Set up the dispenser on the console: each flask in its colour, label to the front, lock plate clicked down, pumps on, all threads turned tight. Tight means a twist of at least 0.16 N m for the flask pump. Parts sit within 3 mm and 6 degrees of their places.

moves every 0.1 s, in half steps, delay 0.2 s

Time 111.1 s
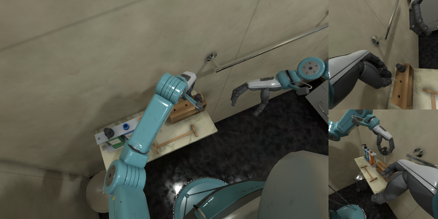C565 R560666326465577446416500554067t515506624i521587625m504588625e654605304 L507660342500600500460500408026t515474624i521433625m504432625e457638264

L407484458
L405490458
L405494458m500505499
L402498459498498499500
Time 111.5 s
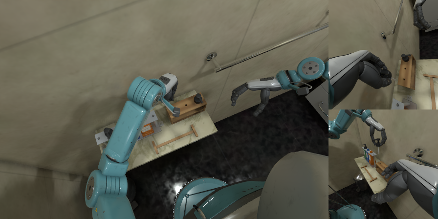C565 R560666326465577446416500554067t515506624i521587625m504588625e654605304 L485654332500600501461501408026t515474624i522433625m504431625e444639254

L402500459
L405500458
L409500459499498502500
L414500462
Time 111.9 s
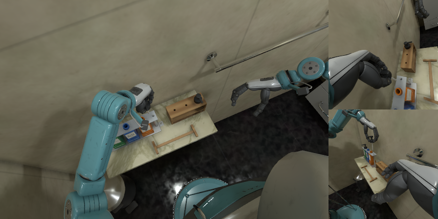C565 R560666326465577446416500554067t515506624i521587625m504588625e654605304 L464653323500600500462500407026t515474624i522433625m504432625e432638242

L432508470
L456520480
L477522492
hold
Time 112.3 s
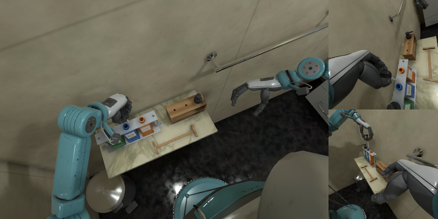C565 R560666326465577446416500554067t515506624i521587625m504588625e654605304 L450655317500600500463500407026t515474624i522433625m504432625e427637232

L498502499
hold
hold
hold
Lt503485496
